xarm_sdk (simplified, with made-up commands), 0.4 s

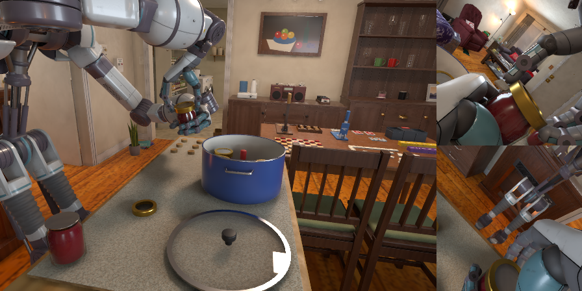R 597 0 293, 15 23 -96, -98 -9 -18, 63, tips 22 16 153, 34 100 155, 9 99 154. L 584 -16 216, -60 -75 -28, -78 62 2, 30, tips 21 -30 152, 33 -87 154, 9 -73 153. Base. Camera 838 -847 442, -13 94 -32, 99 15 4
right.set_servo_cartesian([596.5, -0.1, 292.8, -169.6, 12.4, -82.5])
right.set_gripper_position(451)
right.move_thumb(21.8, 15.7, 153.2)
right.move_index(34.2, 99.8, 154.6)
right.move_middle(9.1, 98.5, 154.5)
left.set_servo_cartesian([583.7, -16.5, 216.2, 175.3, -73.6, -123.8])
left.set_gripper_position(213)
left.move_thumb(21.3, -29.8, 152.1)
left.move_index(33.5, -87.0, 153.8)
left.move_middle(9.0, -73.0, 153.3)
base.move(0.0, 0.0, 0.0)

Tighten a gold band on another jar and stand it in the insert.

right.set_servo_cartesian([597.2, 0.5, 294.1, -182.2, 17.0, -129.6])
right.set_gripper_position(344)
right.move_thumb(24.2, 49.6, 147.0)
right.move_index(31.9, 83.0, 152.4)
right.move_middle(9.0, 82.8, 150.1)
left.set_servo_cartesian([588.1, -20.0, 216.6, 182.2, -73.5, -123.5])
left.set_gripper_position(108)
left.move_thumb(22.5, -37.4, 151.0)
left.move_index(33.4, -85.1, 153.7)
left.move_middle(8.2, -68.6, 151.7)
base.move(-0.1, 0.0, 0.0)
